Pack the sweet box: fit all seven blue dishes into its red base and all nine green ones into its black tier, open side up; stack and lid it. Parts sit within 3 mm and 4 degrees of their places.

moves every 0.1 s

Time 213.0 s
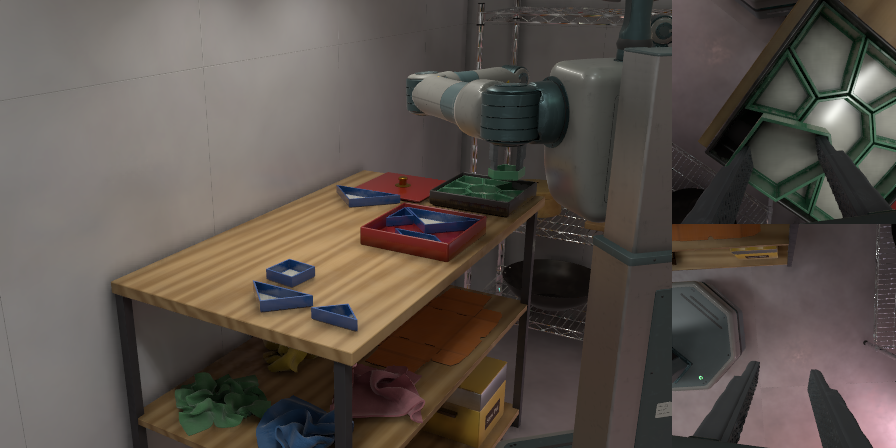C519 R698605723500600500569500572052e779539697 L619640765500600499403499477068e554573710

L527511506
L516508503
hold
hold
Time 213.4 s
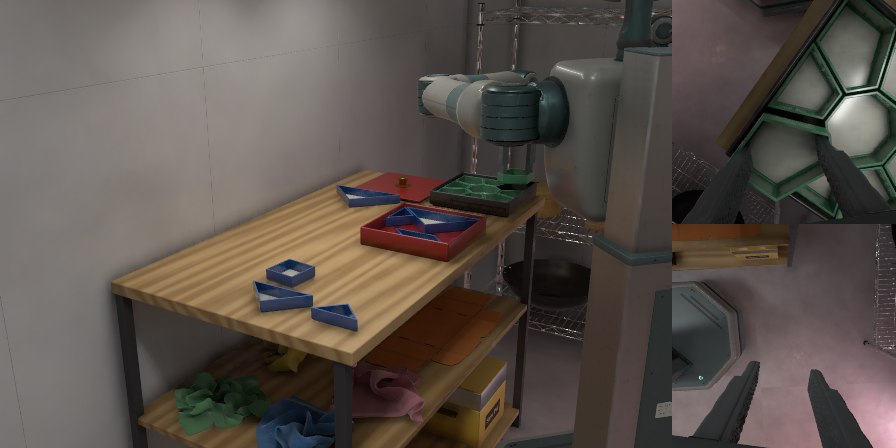C519 R698605723500600500569500572052e779539697 L626643766500600500402500479068e561574711

hold
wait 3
L498498498
hold
hold
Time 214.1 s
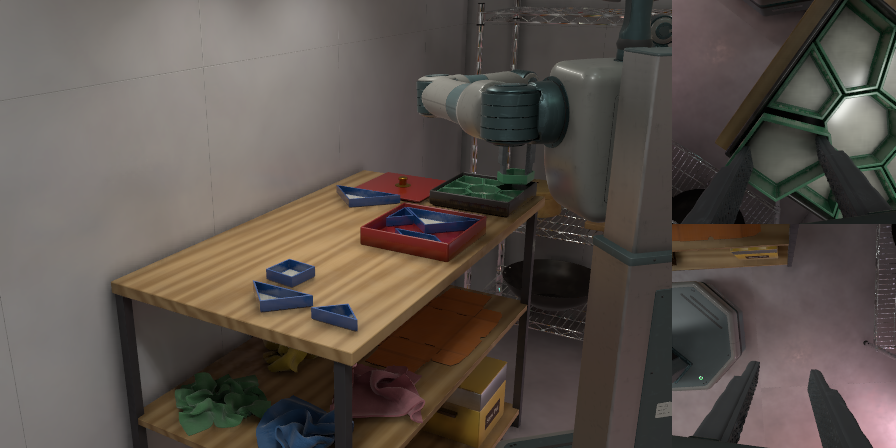C519 R698605723500600500569500572052e779539697 L626643766500600500402500479068e561575711

hold
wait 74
L500501498499500499500
L500503498499499499500
L500510498
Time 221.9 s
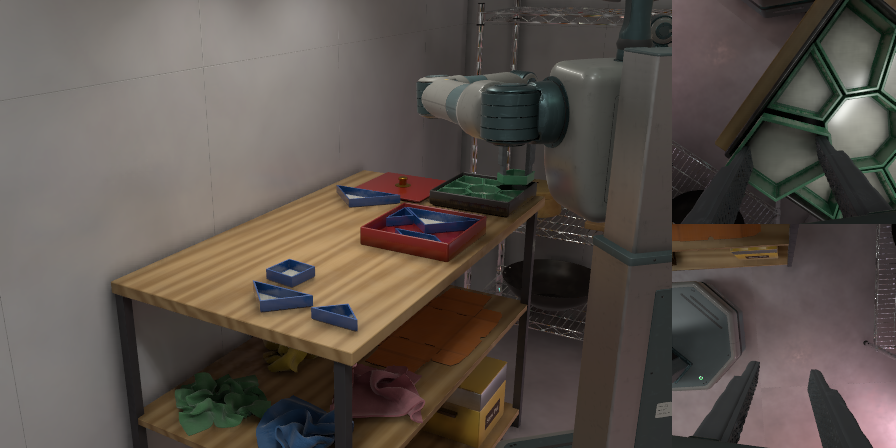C519 R698605723500600500569500572052e779539697 L626644766501600499402500478068e561575711

L500515498
L500520498
L500520498
L500518499
